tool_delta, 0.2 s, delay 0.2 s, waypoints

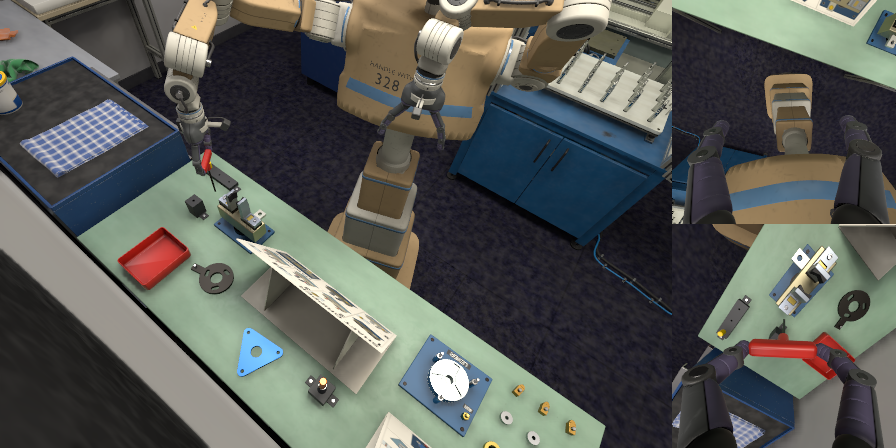R -314 732 709, -2 100 0, 0 0 -100, 73, tips 0 -47 146, 0 43 147. L 218 588 674, 0 100 0, -95 0 31, 126, tips 0 75 146, 0 -74 147. Base. Camera 1004, 5 82 57, 100 -6 0

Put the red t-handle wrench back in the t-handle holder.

R419482545499500411486t500532493i500455486 L500500500500500500500 B500500500
